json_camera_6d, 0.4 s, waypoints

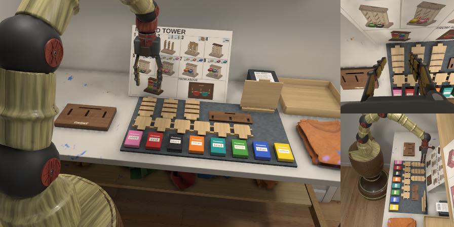R -87 -127 1134, -2 82 58, 99 8 -8, 70. Base. Camera 662, 3 -81 -58
{"arm": {"position": [-0.087, -0.127, 1.134], "rotation": [0.108, -0.572, 0.813, 0.994, 0.080, -0.076], "gripper": 0.070}, "base": [0.000, 0.000, 0.000]}

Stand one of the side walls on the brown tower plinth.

{"arm": {"position": [-0.088, -0.079, 1.165], "rotation": [0.108, -0.576, 0.810, 0.994, 0.084, -0.073], "gripper": 0.070}, "base": [0.000, 0.000, 0.000]}
